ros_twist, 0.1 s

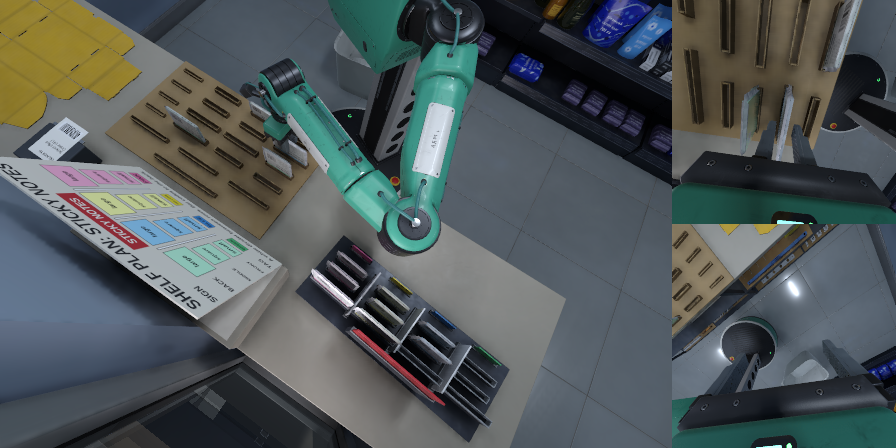R 378 -441 339, 0 1 -100, 0 -100 -1, 110. L 414 165 80, 0 0 -100, -90 -43 0, 24. Base. Camera 591 595 795, -23 -24 -94, -86 51 8

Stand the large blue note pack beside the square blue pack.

right_twist: {linear: {x: 0.000, y: 0.000, z: 0.000}, angular: {x: 0.00, y: 0.00, z: 0.00}}
right_gripper: {position: 0.110}
left_twist: {linear: {x: 0.000, y: 0.000, z: 0.000}, angular: {x: 0.02, y: 0.02, z: 0.00}}
left_gripper: {position: 0.000}
cmd_vel: {linear: {x: 0.000, y: 0.000}, angular: {z: 0.00}}
